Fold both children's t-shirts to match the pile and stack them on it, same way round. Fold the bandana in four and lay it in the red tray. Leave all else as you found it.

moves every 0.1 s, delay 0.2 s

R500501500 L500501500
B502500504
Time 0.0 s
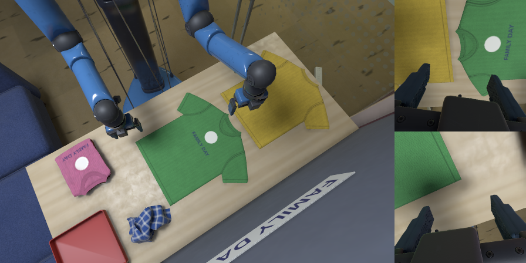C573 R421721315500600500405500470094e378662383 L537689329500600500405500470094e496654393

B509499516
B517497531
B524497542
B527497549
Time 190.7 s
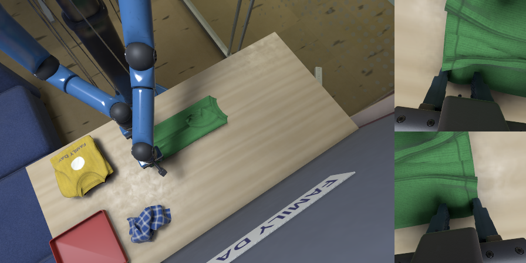C573 R428747316509598485415500447040e354674364 L446747288500600500585501553039e448653360

R500503500
hold
R500504500500500500495 L500504501500500500494
hold
R500504500
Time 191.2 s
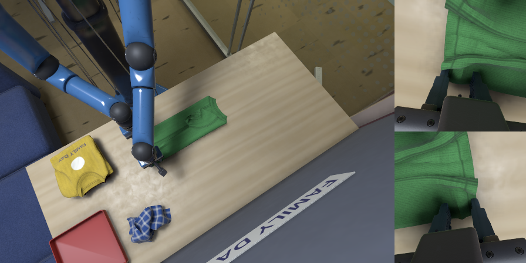C573 R428747316510598485415500447035e354674364 L446747288499600499585501553035e448653360

hold
R500504500501500500495 L501505501501500500496
hold
hold
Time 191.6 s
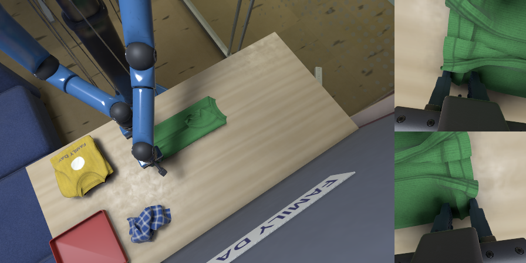C573 R428747316509598485415500447026e354674364 L446747288499600499585501553026e448654360

L501504501
R500504500500500500495 L501504501500500499494
hold
hold
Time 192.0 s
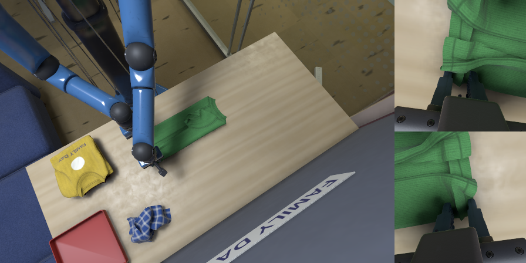C573 R428747316509598485415500447021e355674364 L446747288499600500585501553021e448653359

hold
R500504500501500500494 L500505501500500500495
hold
hold
L501504502
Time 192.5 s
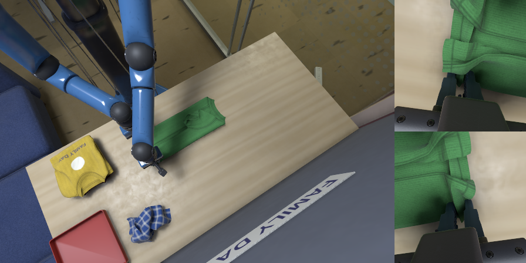C573 R428747316509598485415500447016e354674364 L446747288500600499585501553017e448653360

R500504500500500500495 L501504502501500500494
hold
hold
hold
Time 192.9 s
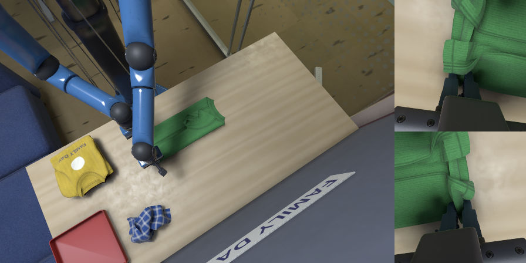C573 R428747316509598485415500447012e354674364 L446747288500600500585501553012e448653360

R500504500501500500494 L500504501500500500494
R500504500501500500494 L500504501500500500494
hold
hold
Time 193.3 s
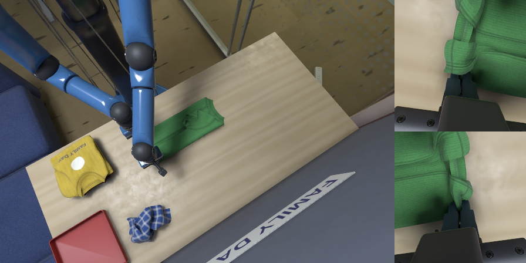C573 R428747316509598485415500447007e355674364 L446747288499600500585501553007e448653360

hold
hold
L501503501
R500503500
hold
R500504500 L500504500
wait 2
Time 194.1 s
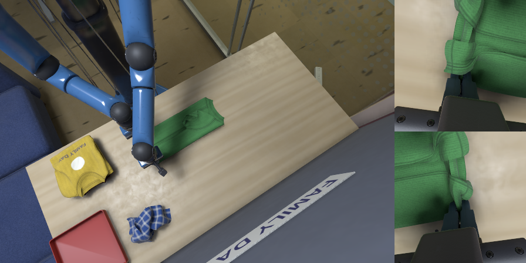C573 R428747316509598485415500447007e355674364 L446747288499600500585500553007e448653360

hold
hold
hold
L500505501
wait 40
R500502500 L501501501
R501499501 L501498501
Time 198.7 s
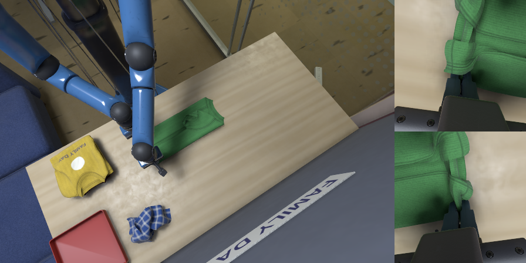C573 R428747316509598485415500447007e355674364 L446747288500600500585500553007e448653360

R501496501 L502496501
R502492501 L502492501
R503489502501500498500 L502489502499499500500
R504487503501500497500 L503487503498499501500
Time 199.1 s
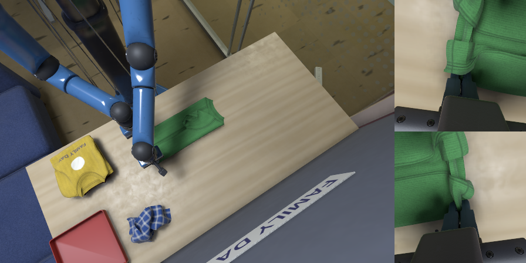C573 R428746316509598485415500447007e354675364 L446746289500600500585500553007e448655362

R504484503501500497500 L505484503497499502500
R506481504502499497500 L506481503497499502500
R507479504502499496500 L508479504498499502500
R508477504501500496500 L509477505498499502500
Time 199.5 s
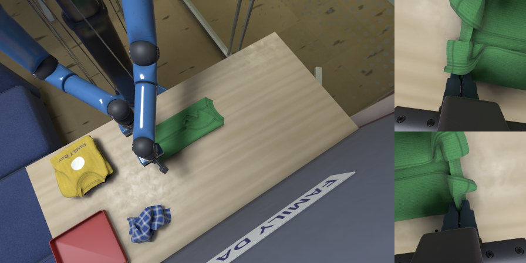C573 R430741317512598486415503447007e353674364 L447741289498600498585502553007e449659368

R509474505501500496500 L510474506497499503500
R510472506502499496500 L510472506497500503500
R511470506502499496500 L512470506498500503500
R511468505502499496500 L512469506498499503500
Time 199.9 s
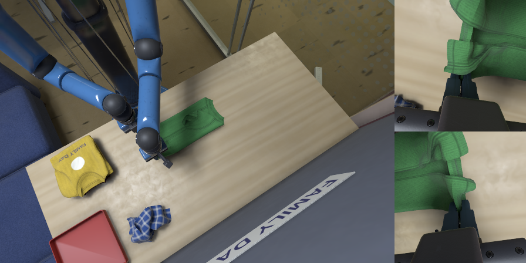C573 R434729319519598489416510447007e353674365 L451729292494600493583508555007e451664376

R511468505502499496500 L513469506497499502500
R512468505502499495500 L512469506497499503500
R511469505501500495500 L511469505496498503500
R510469505501500494500 L511469504495498503500
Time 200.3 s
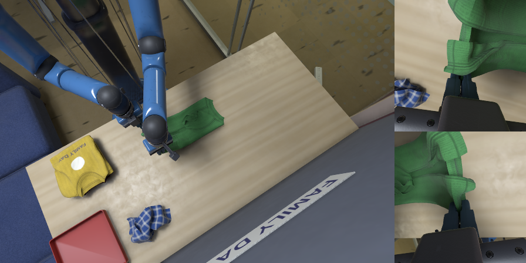C573 R438714322525597492418517446007e355674363 L457714294491599489583514555007e454666380

R511469504501500494500 L512469505493498504500
R512469503501500493500 L512469504492497505500
R514468504501500493500 L513469503492497505500
R514468503500500493500 L513469502492497504500
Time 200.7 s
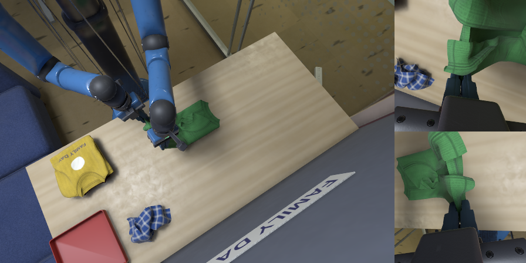C573 R443702323532594493419524446007e358675362 L461702296487597482580521555007e456667383

R514469502500500492500 L513469502492497504500
R512469501500500493500 L513469501492498504500
R512469500500501493500 L512469500492498504500
R511470499501501493500 L512470500492497504500
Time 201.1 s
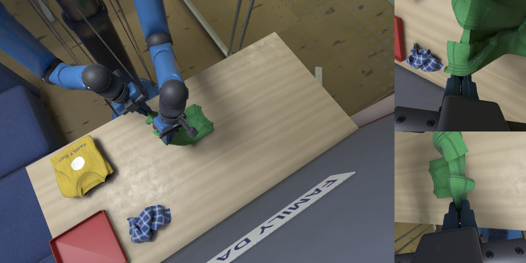C573 R449686325543590494423534446007e362674359 L468686298480592467575536555007e459668385

R510471498501500493500 L512471499492497504500
R508472497500500493500 L511472498492497504500
R507474496498499494500 L509474497493497504500
R505475494496499495500 L508476497494496504500
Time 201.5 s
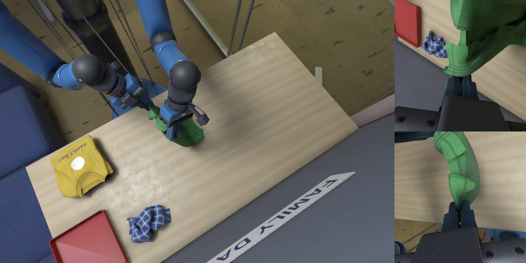C573 R454672324553585494426542447007e369674356 L473672298477586455571547553007e463667385

R504477493494498496500 L508477497494494504500
R504478492492497497500 L509478496495493504500
R503480491491496499500 L508479495496493504500
R503481491491496499500 L508481495496493503500
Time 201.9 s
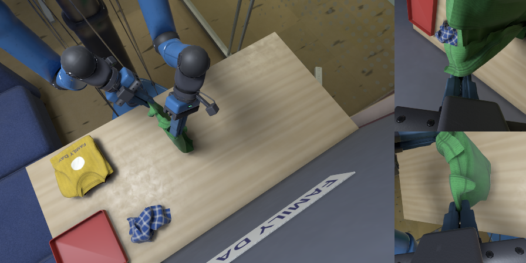C573 R457660322559580490431544443007e374673353 L477660296475580446564556553007e466666383

R503482490492497498500 L508483494496494503500
R502484490492497498500 L507484494496494503500
R501485490493498499500 L506486494496494502500
R500487490493498499500 L505487495497495502500
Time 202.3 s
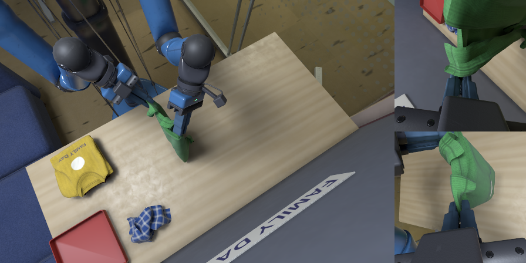C573 R458652318561577483435538434007e380671350 L481651294476575438555562555007e469664381

R500488491494498499500 L505488495497496502500
R500491493495498499500 L504491496497496502500
R500495496 L502495498
R500498499 L501499499
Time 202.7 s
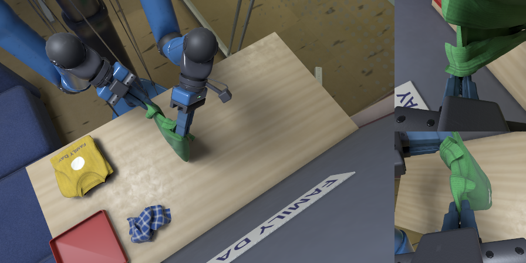C573 R458645313563574477438531429007e384669347 L483645292479571433549567556007e471663379

hold
hold
hold
hold
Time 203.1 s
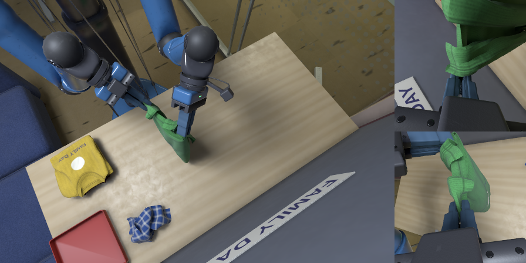C573 R459644312564573476438530427007e385669346 L484644291479570432547568556007e471662378

hold
hold
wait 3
R500500497497498501500 L502500499500498501500
R500499494494496502500 L504499497500496501500
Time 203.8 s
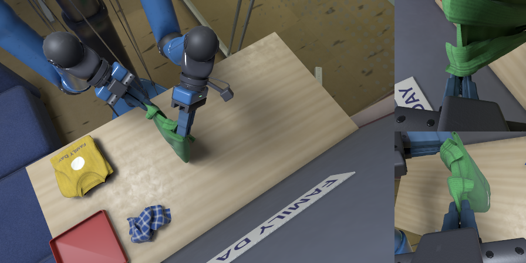C573 R459644312564573476438530427007e385669346 L484644291479570432547568556007e471662378

R500499492492494503500 L505499496499495501500
R501499490491494503500 L505499496499495502500
R501498489490493503500 L506499496500495503500
R501498488489492504500 L507498495499494502500
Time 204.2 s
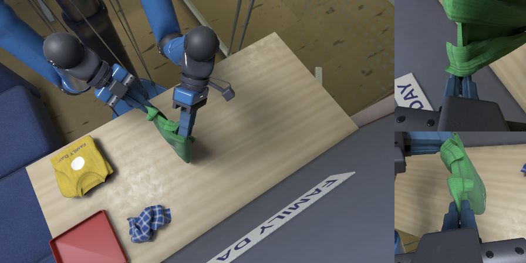C573 R459643310563573474442523422007e386669346 L485643290482570431544569558007e471662378

R502498487488492504500 L507498494499494502500
R502498486487492504500 L506499494499493503500
R502498485487491505500 L507499494499493503500
R502499484486491505500 L507499494499493503500
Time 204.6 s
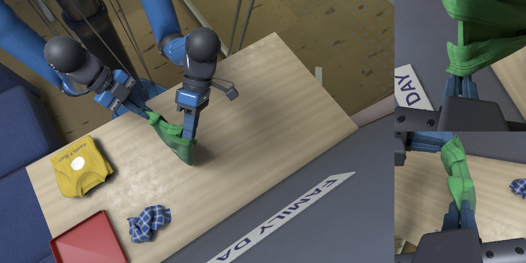C573 R460642304562572469450506413007e387668344 L488642288485569429536571561007e472661377

R503499483485491505500 L508499493499492503500
R503499483485490505500 L508500493499491503500
R504500481487491506500 L508500492499491503500
R504500480488492507500 L508500492499491502500
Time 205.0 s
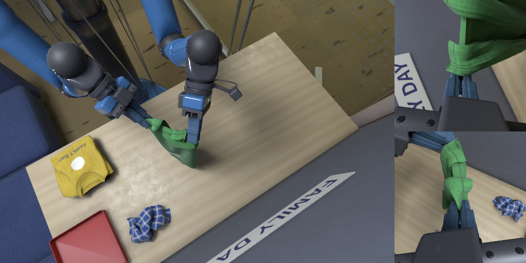C573 R461642297561570463463483408007e388667343 L491642285489567427525573563007e472661376

R505500479488492507500 L509500491499491502500
R505501478488492507500 L508501491500491502500
R506501477488492508500 L508501491500490502500
R506500477487492508500 L508501491499490502500
